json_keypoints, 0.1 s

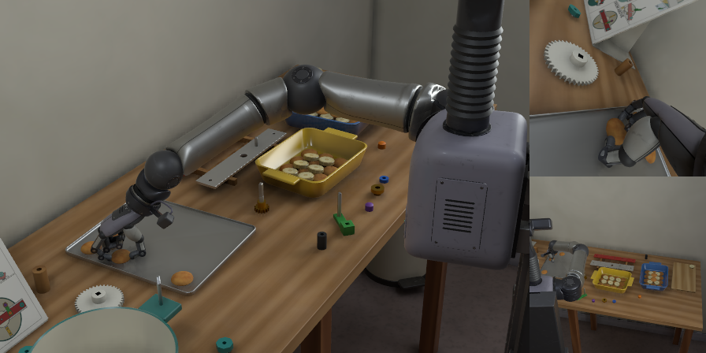R 641 36 2, 0 0 -100, 91 41 0, 19, tips 14 17 90, 14 60 91, 6 37 56, -8 35 50. Base. Camera 13 1039 822, 28 -82 -49, -95 -31 -3
{"arm": {"points": [641.2, 35.9, 121.7, 623.3, 27.9, 1.7, 659.0, 44.0, 1.6], "thumb": [14.2, 17.0, 90.1], "index": [13.9, 60.3, 90.9], "middle": [5.6, 37.3, 56.2], "ring": [-8.2, 34.7, 50.4]}, "base": [0.0, 0.0, 0.000]}

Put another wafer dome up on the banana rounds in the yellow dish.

{"arm": {"points": [641.4, 35.0, 143.6, 624.9, 27.5, 23.6, 657.8, 42.3, 23.6], "thumb": [14.0, 18.1, 89.6], "index": [13.8, 57.1, 90.1], "middle": [5.7, 37.3, 56.1], "ring": [-8.2, 34.8, 50.3]}, "base": [-0.1, -0.2, 0.000]}
